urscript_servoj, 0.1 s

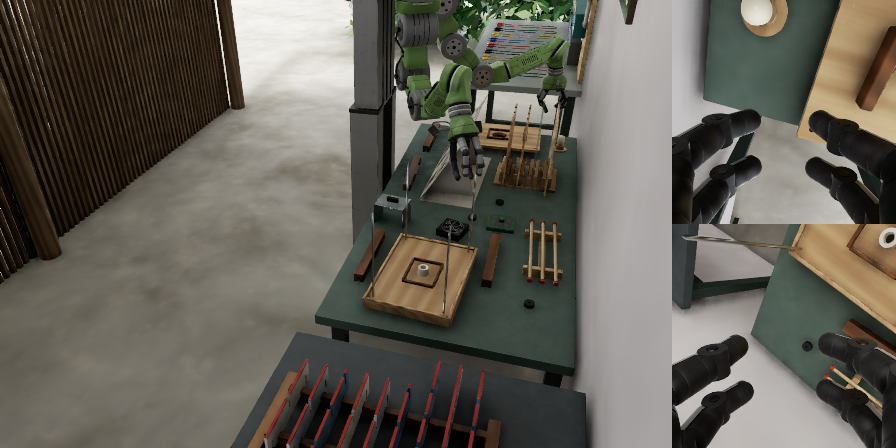R joints 62 -14 77 67 142 116 -39, 328 -665 352, 27 -51 -82, -38 73 -57, 46, tips 18 -31 146, 18 31 147, -18 31 147, -18 -31 147. L joints 20 19 14 80 123 137 120, 535 390 153, 5 12 -99, -97 -23 -8, 31, tips 18 24 147, 18 -24 146, -18 -24 146, -18 24 146. Torso joints 734. Base. Camera 471 -2083 1085, -29 79 -54, 95 32 -4
servoj([1.0886, -0.2397, 1.3372, 1.1621, 2.4707, 2.0250, -0.6774]) # right
rq_move(162) # right
set_thumb([0.018, -0.031, 0.146]) # right
set_index([0.018, 0.031, 0.147]) # right
set_middle([-0.018, 0.031, 0.147]) # right
set_ring([-0.018, -0.031, 0.147]) # right
servoj([0.3549, 0.3268, 0.2372, 1.4022, 2.1416, 2.3899, 2.0864]) # left
rq_move(192) # left
set_thumb([0.018, 0.024, 0.147]) # left
set_index([0.018, -0.024, 0.146]) # left
set_middle([-0.018, -0.024, 0.146]) # left
set_ring([-0.018, 0.024, 0.146]) # left
set_torso([0.734])
set_base([0.000, 0.000, 0.0000])

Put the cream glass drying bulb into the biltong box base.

servoj([0.2898, 0.4321, 0.1495, 1.2737, 2.2727, 2.2740, 2.1277]) # left
rq_move(191) # left
set_index([0.018, -0.024, 0.147]) # left
set_middle([-0.018, -0.024, 0.147]) # left
set_ring([-0.018, 0.024, 0.147]) # left
